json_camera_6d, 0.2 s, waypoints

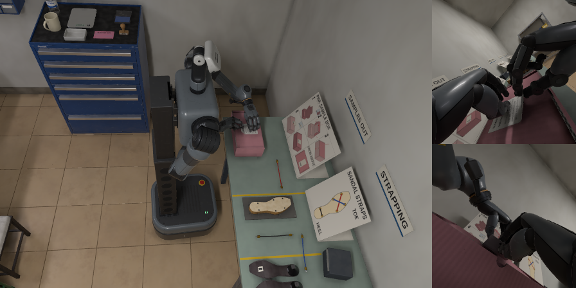R 143 -101 1832, 84 28 46, 54 -50 -68, 0, tips 16 39 123, 24 53 124, 6 54 124, -14 42 56. L 200 -90 1839, 10 91 40, -31 -35 89, 9, tips 18 -38 121, 25 -64 124, 6 -64 125, -14 -64 121. Base. Camera 1543, 9 -57 -82
{"right": {"position": [0.143, -0.101, 1.832], "rotation": [-0.046, -0.819, 0.571, 0.538, -0.502, -0.677], "gripper": 0.000, "thumb": [0.016, 0.039, 0.123], "index": [0.024, 0.053, 0.124], "middle": [0.006, 0.054, 0.124], "ring": [-0.014, 0.042, 0.056]}, "left": {"position": [0.200, -0.090, 1.839], "rotation": [-0.946, 0.215, -0.244, -0.308, -0.349, 0.885], "gripper": 0.009, "thumb": [0.018, -0.038, 0.121], "index": [0.025, -0.064, 0.124], "middle": [0.006, -0.064, 0.125], "ring": [-0.014, -0.064, 0.121]}, "base": [0.000, 0.000, 0.000]}

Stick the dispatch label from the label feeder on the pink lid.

{"right": {"position": [0.142, -0.101, 1.832], "rotation": [-0.046, -0.819, 0.571, 0.544, -0.500, -0.673], "gripper": 0.000, "thumb": [0.017, 0.042, 0.122], "index": [0.024, 0.051, 0.123], "middle": [0.006, 0.053, 0.122], "ring": [-0.013, 0.042, 0.056]}, "left": {"position": [0.198, -0.084, 1.846], "rotation": [-0.946, 0.213, -0.246, -0.309, -0.352, 0.883], "gripper": 0.019, "thumb": [0.017, -0.027, 0.124], "index": [0.025, -0.064, 0.125], "middle": [0.006, -0.065, 0.124], "ring": [-0.014, -0.064, 0.121]}, "base": [0.000, 0.000, 0.000]}
